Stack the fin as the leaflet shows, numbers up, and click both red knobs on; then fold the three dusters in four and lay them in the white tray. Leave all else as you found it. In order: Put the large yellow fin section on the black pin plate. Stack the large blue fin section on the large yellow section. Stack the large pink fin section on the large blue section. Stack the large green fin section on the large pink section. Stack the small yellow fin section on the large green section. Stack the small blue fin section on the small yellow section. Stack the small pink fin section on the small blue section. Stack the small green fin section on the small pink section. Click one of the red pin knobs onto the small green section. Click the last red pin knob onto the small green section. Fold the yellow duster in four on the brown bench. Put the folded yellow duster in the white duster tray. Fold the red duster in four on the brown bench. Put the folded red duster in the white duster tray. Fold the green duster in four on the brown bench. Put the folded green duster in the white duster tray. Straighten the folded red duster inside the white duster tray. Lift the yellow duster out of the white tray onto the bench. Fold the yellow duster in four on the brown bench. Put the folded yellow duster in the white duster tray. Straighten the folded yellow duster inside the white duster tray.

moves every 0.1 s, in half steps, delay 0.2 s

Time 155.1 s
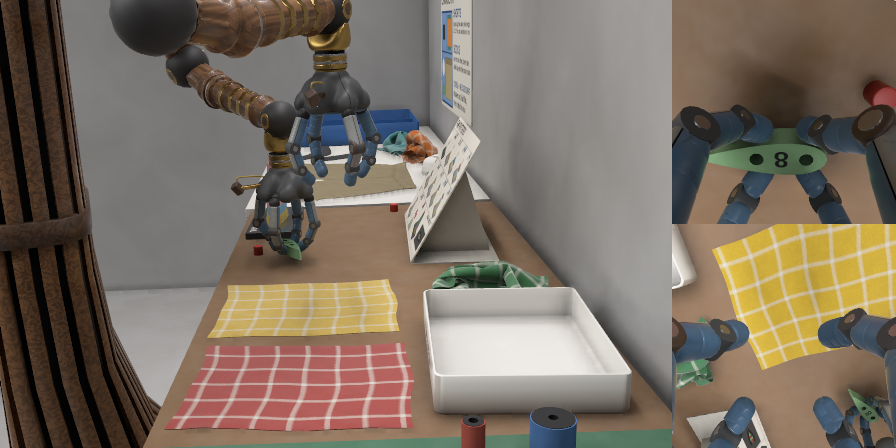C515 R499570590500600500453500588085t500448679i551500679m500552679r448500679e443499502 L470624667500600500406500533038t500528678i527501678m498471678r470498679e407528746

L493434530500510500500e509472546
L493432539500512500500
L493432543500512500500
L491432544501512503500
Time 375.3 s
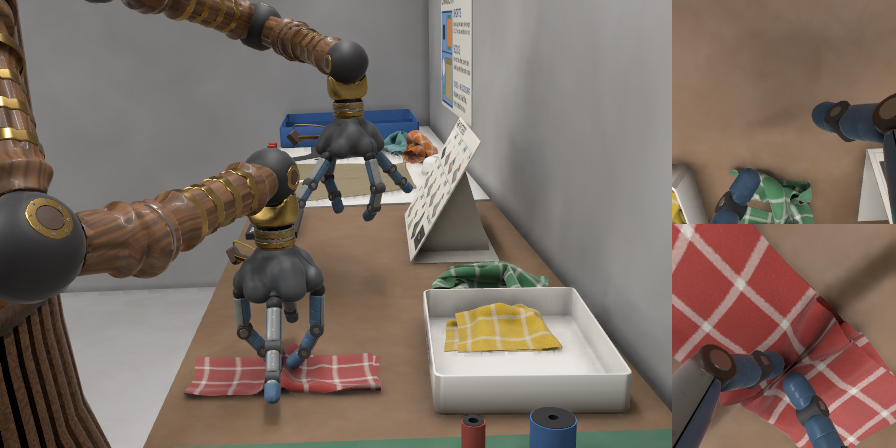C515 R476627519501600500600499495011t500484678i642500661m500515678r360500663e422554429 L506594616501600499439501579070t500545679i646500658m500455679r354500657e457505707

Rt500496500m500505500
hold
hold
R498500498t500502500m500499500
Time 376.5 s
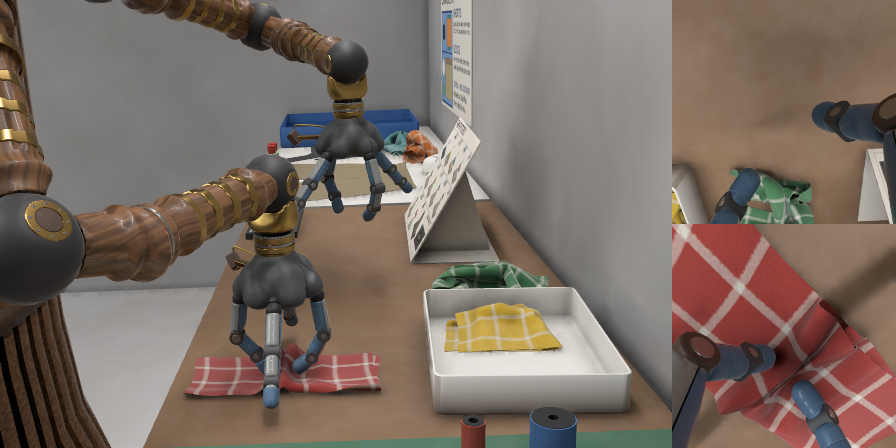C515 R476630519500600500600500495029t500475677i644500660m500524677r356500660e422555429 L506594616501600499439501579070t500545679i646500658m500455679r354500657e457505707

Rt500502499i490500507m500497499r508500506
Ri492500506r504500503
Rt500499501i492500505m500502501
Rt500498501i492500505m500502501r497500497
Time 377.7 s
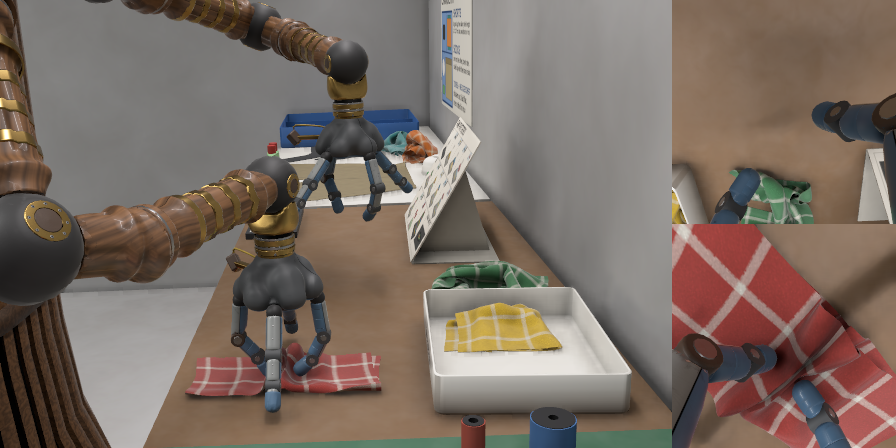C515 R476630518500600500600500495027t500478678i635500666m500524678r365500667e422555429 L506594616501600499439501579070t500545679i646500658m500455679r354500657e457505707

R498502500t500498501i504500497r495500496
Rt500501500m500497499r497500497
Rt500507497i499500501m500487494r501500500
Rt500515491i493500505m500476486r504500503
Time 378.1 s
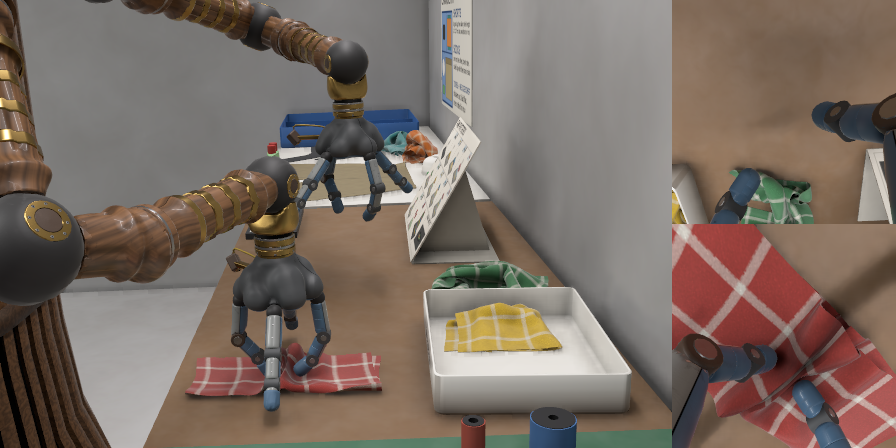C515 R476630519500600500600500495027t500478677i640500662m500524678r358500661e422555429 L506594616501600499439501579070t500545679i646500658m500455679r354500657e457505707

R498502500500500500500t500519488i492500506m500472481r505500504
Rt500514492i492500506m500480487r504500503
Ri492500505m500485491r504500502
Ri492500505r503500502
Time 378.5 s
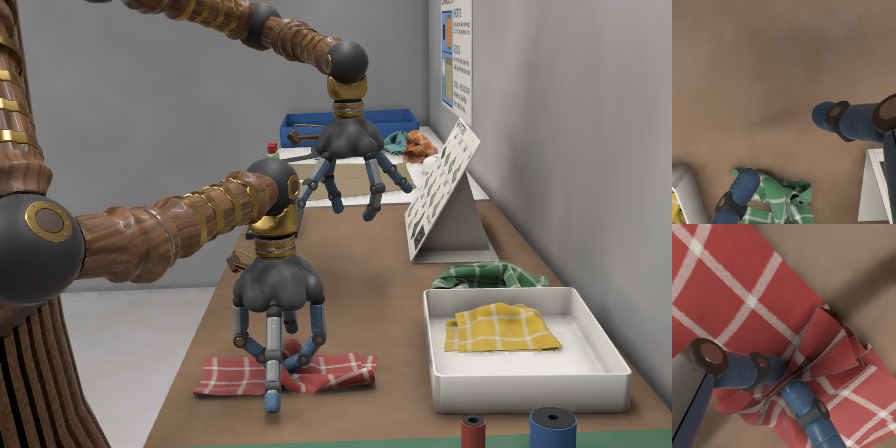C515 R476631519500600500600500495001t500487672i634500667m500508669r366500668e422555429 L506594616501600499439501579070t500545679i646500658m500455679r354500657e457505707

Rt500512492i492500505m500484490
Rt500514491i492500505m500483489r498500499
Rt500516491i493500504m500483489
hold
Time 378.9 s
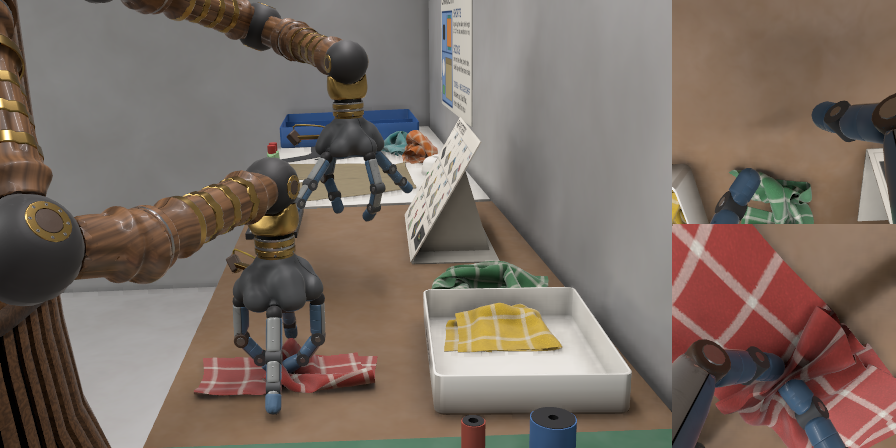C515 R476631519500600500600500495001t500487674i625500673m500507670r373500672e422555429 L506594616501600499439501579070t500545679i646500658m500455679r354500657e457505707

Rm500482488
Rt500516490i498500501m500481487
hold
hold
Ri499500500m500480486
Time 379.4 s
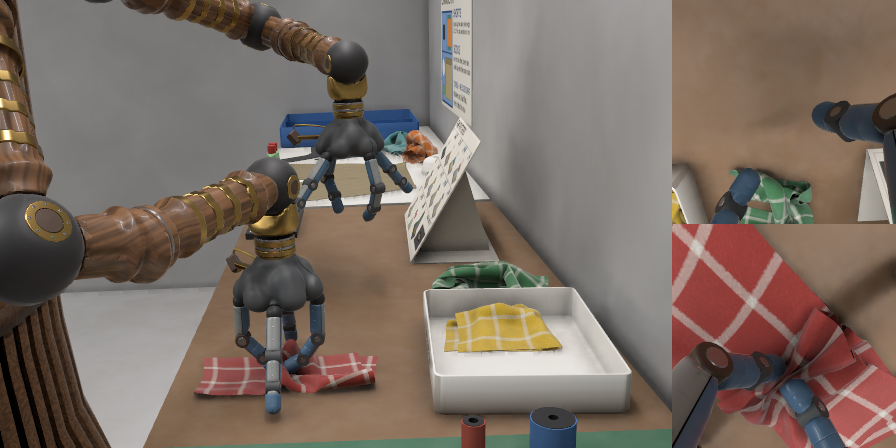C515 R476631519500600500600500495001t500488675i619500676m500508672r371500671e422555429 L506594616501600499439501579070t500545679i646500658m500455679r354500657e457505707

Ri499500500
R498496498i499500500
R498492498i498500501
R498488500
R500484500
R500480500
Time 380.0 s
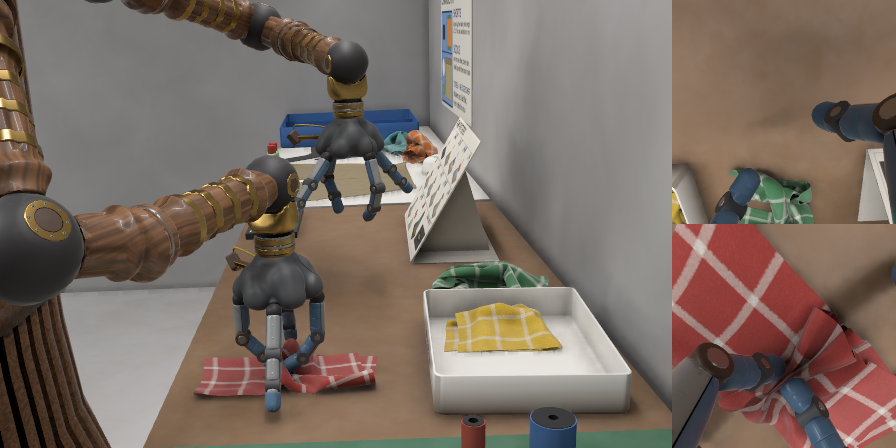C515 R476630518500600500600500495001t500488675i617500677m500508672r371500671e422555429 L506594616501600499439501579070t500545679i646500658m500455679r354500657e457505707

R498476500
R496472500
R498468500
R498468498
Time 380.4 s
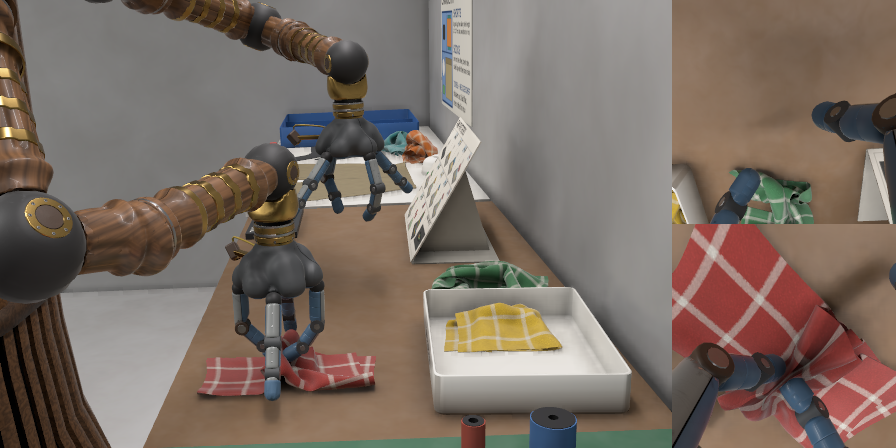C515 R476625519500600500600500496001t500488675i616500677m500508672r371500671e422554429 L506594616501600499439501579070t500545679i646500658m500455679r354500657e457505707

R498468500
R498466500
R498466500
R498472500
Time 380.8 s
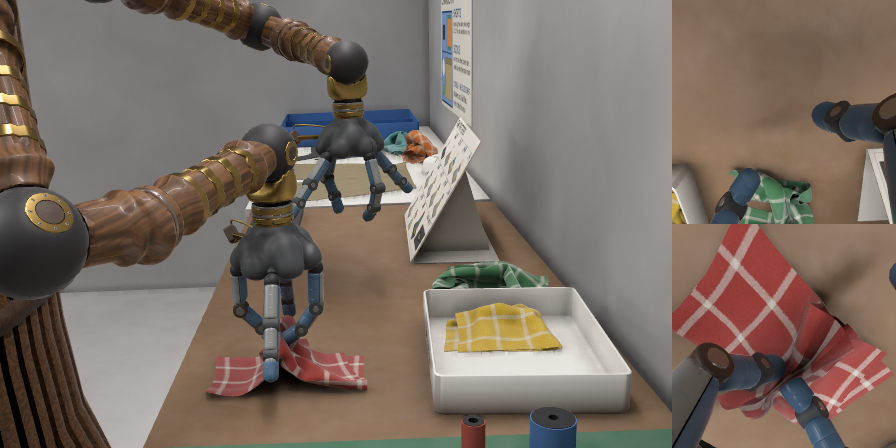C515 R476618519500600500600500495001t500488675i616500677m500508672r371500671e423553428 L506594616501600499439501579070t500545679i646500658m500455679r354500657e457505707

R498474498
R498478500
R498482500e512492499
R498486498
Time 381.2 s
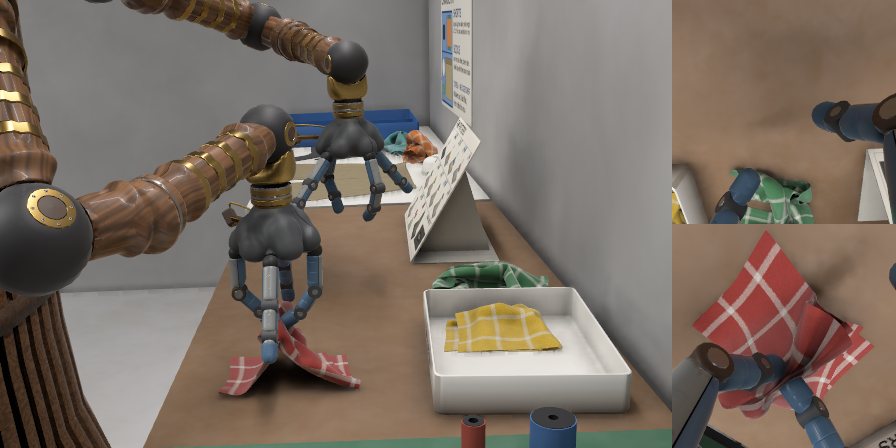C515 R476611519500600500600500495001t500488675i616500677m500508672r371500671e425552428 L506594616501600499439501579070t500545679i646500658m500455679r354500657e457505707

R500490498
R498494500
hold
hold
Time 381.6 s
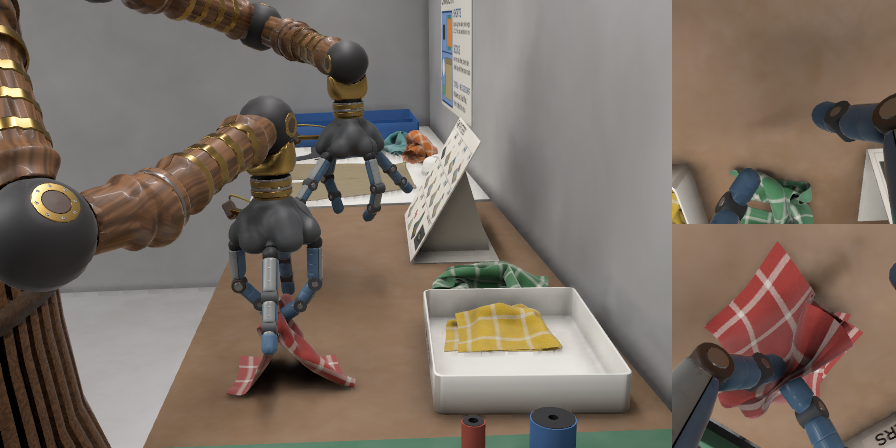C515 R476609518500600500600500495001t500488675i616500677m500508672r371500671e426551428 L506594616501600499439501579070t500545679i646500658m500455679r354500657e457505707

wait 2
R498498500
R498494500
R498488500e512490495
R498484498e521478489
R500480498e525474490
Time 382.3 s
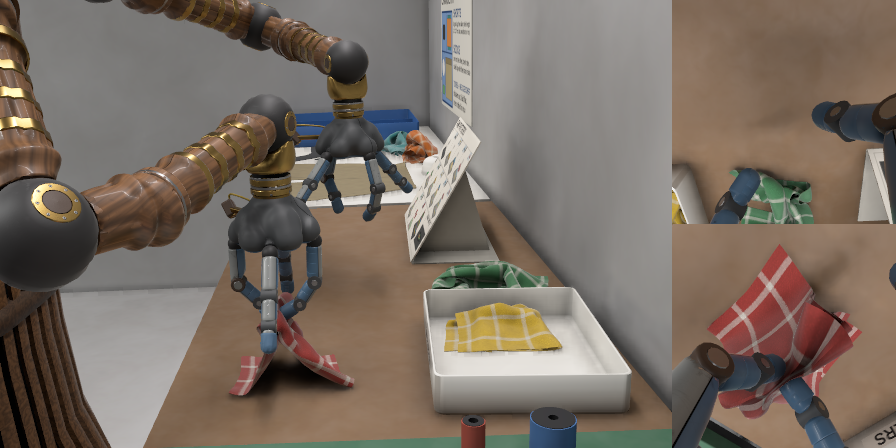C515 R476608519500600500600500495001t500488675i616500677m500508672r371500671e426551428 L506594616501600499439501579070t500545679i646500658m500455679r354500657e457505707

R500476500e527472490
R498470500e533462486
R498464498e539454483
R498462500e533462488
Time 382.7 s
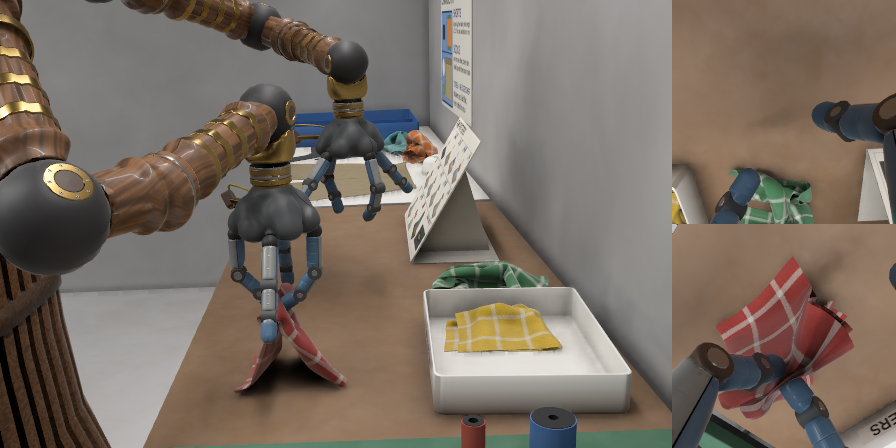C515 R476604519500600500600500495001t500488675i616500677m500508672r371500671e431545425 L506594616501600499439501579070t500545679i646500658m500455679r354500657e457505707

R500460500e531460490
R504462498e537448486
R508466495e529458490
R515470493e516478495
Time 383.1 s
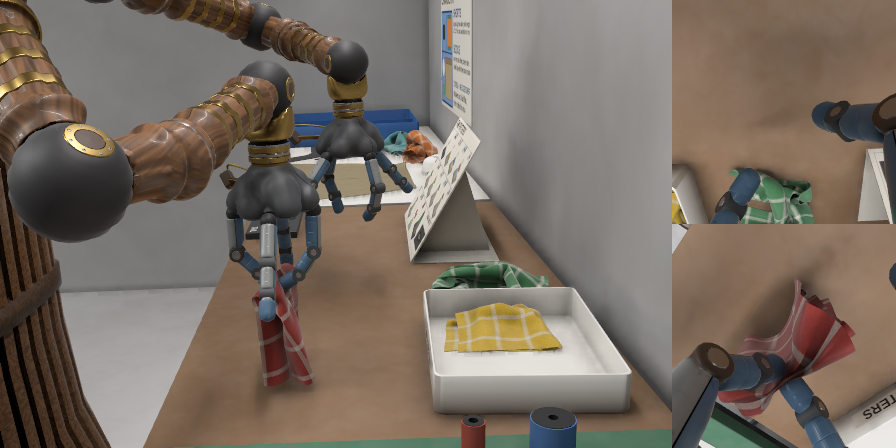C515 R476596519500600500600500495001t500488675i616500677m500508672r371500671e438536422 L506594616501600499439501579070t500545679i646500658m500455679r354500657e457505707

R519474491
R525480490
R529482488
R533486486
